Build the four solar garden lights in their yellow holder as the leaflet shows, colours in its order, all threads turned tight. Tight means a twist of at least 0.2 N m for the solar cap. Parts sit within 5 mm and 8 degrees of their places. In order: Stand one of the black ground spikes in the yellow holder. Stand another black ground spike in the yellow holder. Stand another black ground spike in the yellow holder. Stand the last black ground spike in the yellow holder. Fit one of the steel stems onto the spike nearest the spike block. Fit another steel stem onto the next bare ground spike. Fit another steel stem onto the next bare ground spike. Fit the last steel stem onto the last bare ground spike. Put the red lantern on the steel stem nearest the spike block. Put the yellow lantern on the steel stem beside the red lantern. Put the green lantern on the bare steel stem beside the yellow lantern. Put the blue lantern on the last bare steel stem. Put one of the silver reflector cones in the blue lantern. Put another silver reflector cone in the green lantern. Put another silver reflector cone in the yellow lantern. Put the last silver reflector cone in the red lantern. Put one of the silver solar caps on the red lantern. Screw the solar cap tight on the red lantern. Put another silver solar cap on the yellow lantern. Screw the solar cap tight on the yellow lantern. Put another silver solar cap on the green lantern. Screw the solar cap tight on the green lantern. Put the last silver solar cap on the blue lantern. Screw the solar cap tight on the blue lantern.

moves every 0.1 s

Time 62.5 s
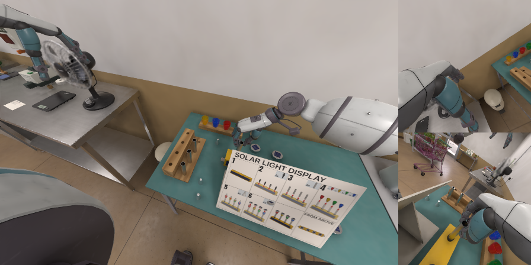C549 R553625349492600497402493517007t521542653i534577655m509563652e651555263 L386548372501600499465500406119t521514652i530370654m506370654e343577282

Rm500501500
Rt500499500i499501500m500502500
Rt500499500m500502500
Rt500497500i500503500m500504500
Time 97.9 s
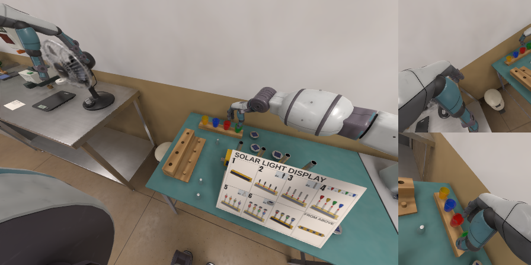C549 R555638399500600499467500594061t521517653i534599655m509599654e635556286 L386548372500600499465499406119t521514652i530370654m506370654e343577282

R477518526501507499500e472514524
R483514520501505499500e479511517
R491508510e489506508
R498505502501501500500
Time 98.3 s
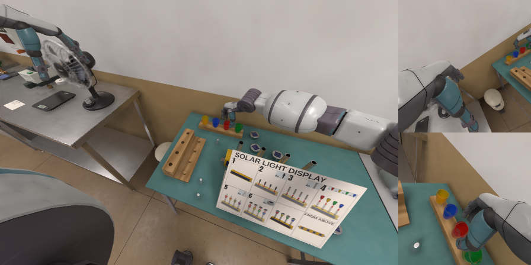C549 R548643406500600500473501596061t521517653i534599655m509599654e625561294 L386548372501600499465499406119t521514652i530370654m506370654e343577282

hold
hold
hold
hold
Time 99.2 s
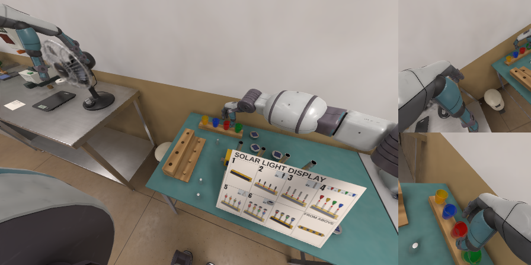C549 R549644407500600501473500596061t521518653i534599655m509599654e625561294 L386548372501600499465500406119t521514652i530370654m506370654e343577283

R502520504t500501500m500499500
R501518502t500502500
R500511500t500498500i500499500m500499500
hold
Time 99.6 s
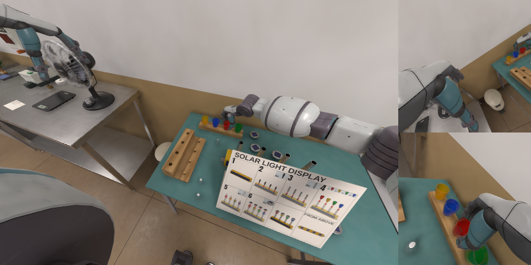C549 R549651408500600500473500596057t521521653i534597655m509598654e623566294 L386548372501600499465500406119t521514652i530370654m506370654e343577282

hold
Rt500502500i500498500m500499500
Rt500505500i500495500m500495500
Rt500509500i500492500m500492500
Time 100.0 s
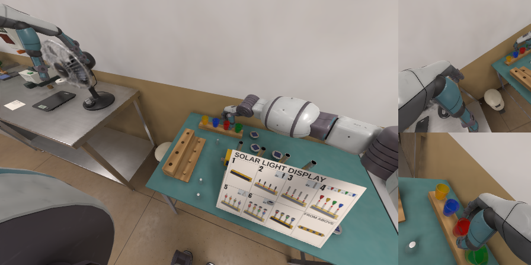C549 R549651408500600500473500596054t521521653i534595655m509596654e623566294 L386548372501600499465500406119t521514652i530370654m506370654e343577282

Rt500511500i500490500m500490500
Rt500501500i500499500m500499500
Rt501503499i500498499m500500499
Rt501509498i499496499m500499499
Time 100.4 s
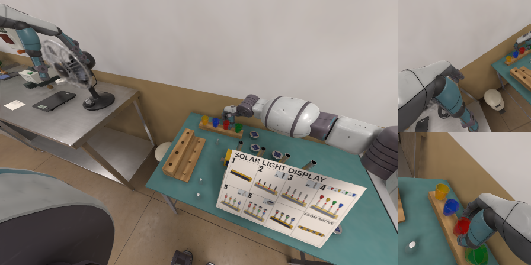C549 R549651408500600500473500596044t521526653i534591655m509590654e623566294 L386548372501600499465500406119t521514652i530370654m506370654e343577282

Rt502513498i499493499m500496499
R500498500t501511498
R500484500t501512498i499490498m500495499e503488501
R500468497t501512498m500494499e508480499
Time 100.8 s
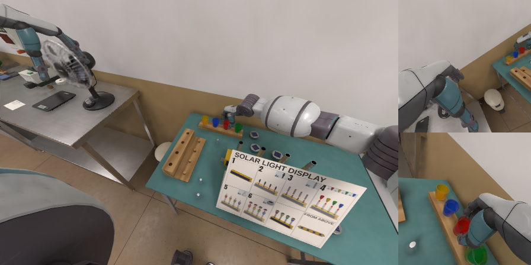C549 R549648408500600500473500596040t521529653i534591655m509588654e624564294 L386548372501600499465500406119t521514652i530370654m506370654e343577282

R501458486500499500500e516476492
R501460472t502513497e522478484
R502460464500498500500e526478479
R503462461e526479477
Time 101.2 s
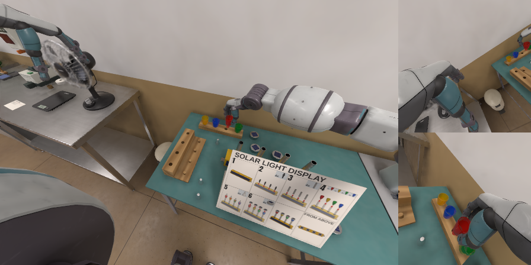C549 R550631398500600502472499596040t521528653i534590654m509587654e633554288 L387548372501600499465500406119t521514652i530370654m506370654e343577282

R503466459499498500500e525481476
R502465459498498500500e523480476
R502467457498498500500e522481475
R502467456e521481474
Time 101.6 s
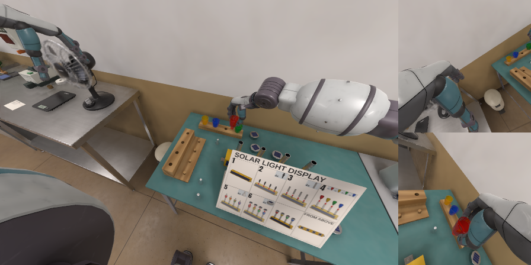C549 R551616380501600501469499595040t521528653i534590654m509587654e643546277 L386548372501600499465500406119t521514652i530370654m506370654e343577282

R502469456499498501500e520482473
R502469456
R503473456498498500500
R503477458498498500500
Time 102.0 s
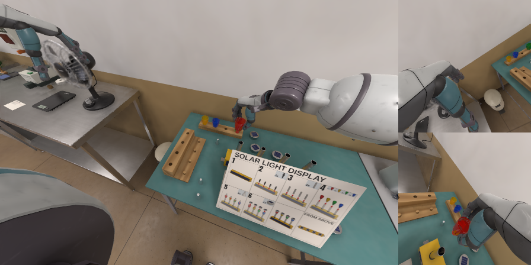C549 R552603361500600501467499594040t521528653i534590654m509587654e652540265 L386548372501600499465500406119t521514652i530370654m506370654e343577282

R502487465498498500500
R502497473e509495483
R501505484499499500500
R500507494
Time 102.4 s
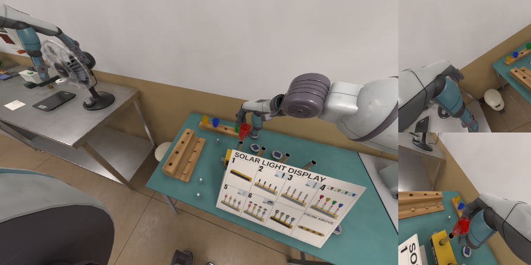C548 R553601350500600501465499594040t521528653i534590654m509587654e656538258 L386548372501600499465500406119t521514652i530370654m506370654e343577283

R500506499
R500502500499500500500
hold
hold
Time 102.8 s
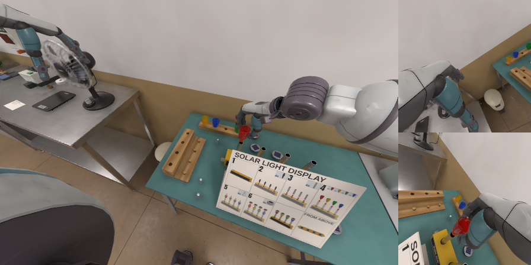C549 R553602349500600500465500594040t521528653i534590654m509587654e656539258 L386548372501600499465500406119t521514652i530370654m506370654e343577282

R502504497502500500500
R502508495504500500500
R502508496
R501505499
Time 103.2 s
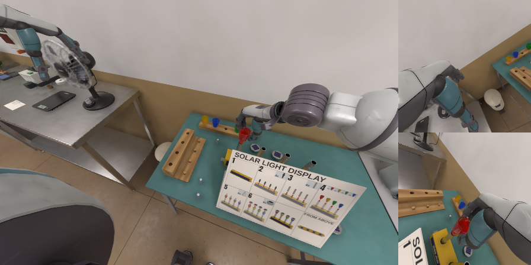C549 R553604348500600503465497594040t521528653i534590654m509587654e657541255 L386548372501600499465500406119t521514652i530370654m506370654e343577282

R500505500
R499507500
R499505500
R500502500
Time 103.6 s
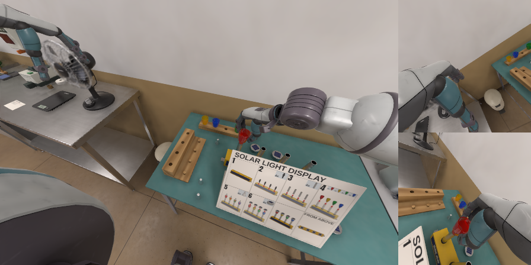C549 R553607348500600503465497594040t521528653i534590654m509587654e657542255 L387548372501600499465500406119t521514652i530370654m506370654e343577282

hold
hold
R500507500
R500513500t501510498i499493499m500497499
R500511500t500503500i500498500m500499500
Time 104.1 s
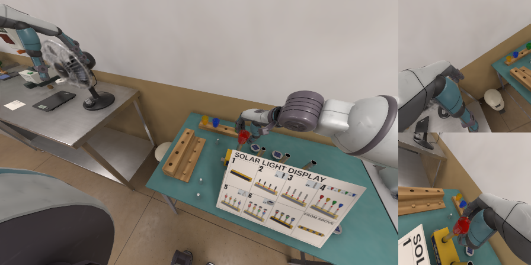C549 R553610348500600503465497594040t521528653i534590654m509587654e657544256 L387548372501600499465500406119t521514652i530370654m506370654e343577282

R500505500t500499500i500501500m500501500
hold
Ri500501500m500501500
R500500501501500500500t500499500i500501500m500501500
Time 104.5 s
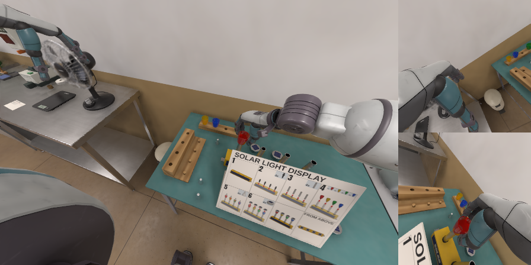C549 R553611348500600503465497594043t521527653i534591655m509588654e657545255 L386548372501600499465500406119t521514652i530370654m506370654e343577282

Rt500497500i500503500m500503500
hold
Rt500497500m500503500
Ri500499500m500502500
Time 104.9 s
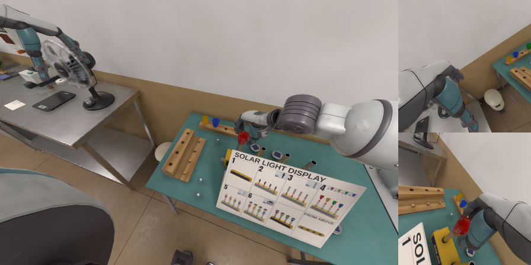C549 R553611348500600504465496594049t521524653i534594655m509591654e657545255 L386548372501600499465500406119t521514652i530370654m506370654e343577282

R500497500t501498500i500499500m500503500
R500484500t501495500i500503500m500506500e501487500
R499470502t500494500i500506500m500507500
R494467510499499500500t500495500
